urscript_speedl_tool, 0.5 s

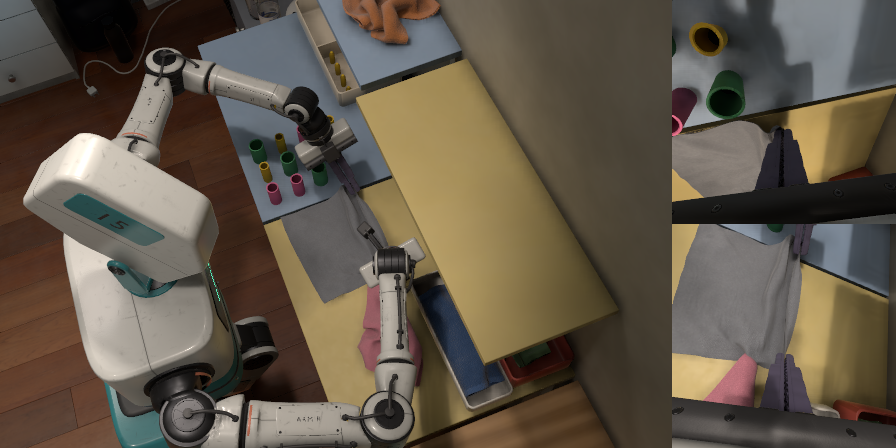R 1 1467 681, 1 89 45, 89 -22 41, 2. L -86 1465 872, 36 90 -26, 88 -23 41, 3. Base. Camera 1515, -8 88 47, 100 9 0

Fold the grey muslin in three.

speedl(in_tool([0.011, -0.066, -0.025, -0.24, 0.00, -0.12]), a=5) # right
rq_move(255) # right
speedl(in_tool([-0.008, -0.069, -0.022, -0.25, 0.12, 0.09]), a=5) # left
rq_move(255) # left
set_base([0.000, 0.000, 0.000])
